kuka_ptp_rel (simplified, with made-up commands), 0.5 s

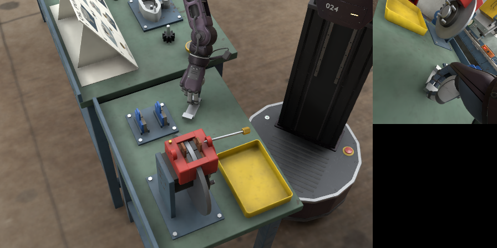R joints 76 80 -125 117 9 -30 82, 378 -314 799, 0 1 -100, 99 13 0, 12, tips 13 26 104, 20 50 105, 5 51 105, -9 35 47, -18 35 43. Torso joints 679. Base. Camera 1209 114 1952, -51 -29 -81, -48 88 0

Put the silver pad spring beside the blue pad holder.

PTP_REL {A1 0.00, A2 -0.12, A3 0.01, A4 -0.24, A5 0.08, A6 0.15, A7 -0.01}
GRIP(24.6)
SET_thumb({thumb_x -1.1, thumb_y -17.0, thumb_z 2.9})
SET_index({index_x 1.0, index_y 13.7, index_z 1.9})
SET_middle({middle_x 0.6, middle_y 13.5, middle_z 2.3})
SET_ring({ring_x 0.1, ring_y -0.1, ring_z 1.3})
